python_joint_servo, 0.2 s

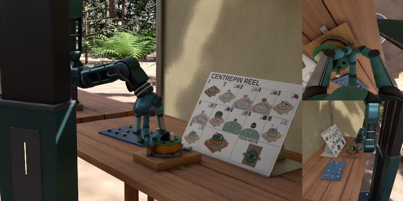R joints 100 -10 114 11 -66 164, 44 -306 77, 0 0 -100, -9 100 0, 6, tips 0 -11 151, 9 5 151, -9 5 151. Torso joints 826. Base. Camera -1225 -934 477, 88 43 -18, 44 -90 1
arm.servo_j([1.748, -0.170, 1.989, 0.190, -1.145, 2.856])
arm.gripper.move(0.006)
arm.move_thumb(0.000, -0.011, 0.151)
arm.move_index(0.009, 0.005, 0.151)
arm.move_middle(-0.009, 0.005, 0.151)
torso.move(0.826)
base.move(0.000, 0.000, 0.000)

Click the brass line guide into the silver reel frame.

arm.servo_j([1.745, -0.168, 1.985, 0.189, -1.144, 2.856])
arm.gripper.move(0.030)
arm.move_thumb(0.000, 0.014, 0.135)
arm.move_index(-0.021, -0.013, 0.126)
arm.move_middle(0.021, -0.013, 0.125)
